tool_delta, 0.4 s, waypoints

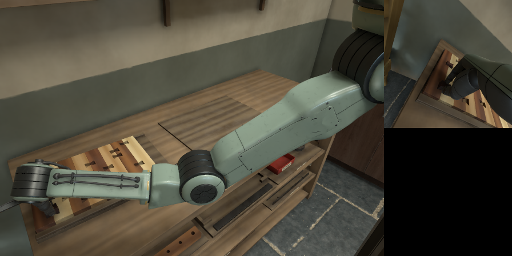R -413 587 463, -6 100 7, -50 -9 86, 0, tips 19 42 149, 21 70 151, 8 53 78, -13 50 70. Base. Camera 649, 0 56 83, 100 0 0

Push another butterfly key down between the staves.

R500500504500500500499t501508498i501492498m500500501r500500500 B500500500
